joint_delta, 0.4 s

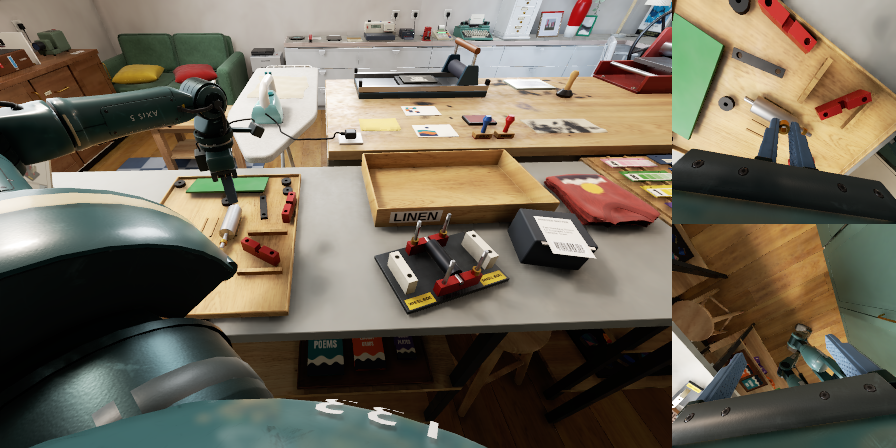R joints 128 83 -103 122 -72 109 -80, 319 -362 1093, -2 0 -100, -85 -53 2, 110. L joints 68 98 -73 95 -88 86 -30, 325 573 951, -1 1 -100, -46 -89 0, 15. Torso joints 395. Base. Head 41 42. Camera 92 55 1329, 56 49 -67, 66 -75 0

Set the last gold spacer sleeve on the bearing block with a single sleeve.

L500411547620478551698495 B500500500
